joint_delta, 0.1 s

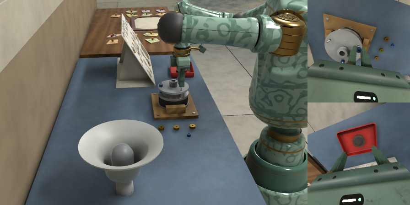R joints 57 41 -37 86 108 -136 55, 536 -340 125, 0 0 -100, -35 94 0, 75. L joints 104 23 -110 109 114 -85 135, 418 66 133, 0 -1 -100, -43 90 0, 14. Torso joints 311. Base. Camera 86 1215 688, 32 -82 -47, -93 -36 -1

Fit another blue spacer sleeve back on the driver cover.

L496499498499494503501486 B500500500
